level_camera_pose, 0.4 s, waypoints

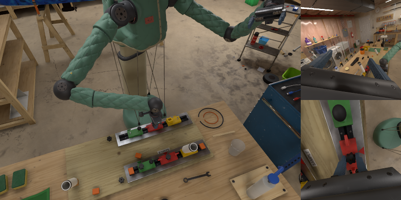R 19 1056 678, 0 100 0, -37 0 93, 28. L 512 442 823, -53 7 -84, -75 42 51, 110. Base. Camera 1124, -1 76 64, 100 1 0
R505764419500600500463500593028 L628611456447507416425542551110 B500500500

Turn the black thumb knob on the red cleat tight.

R505764419500600500464500593038
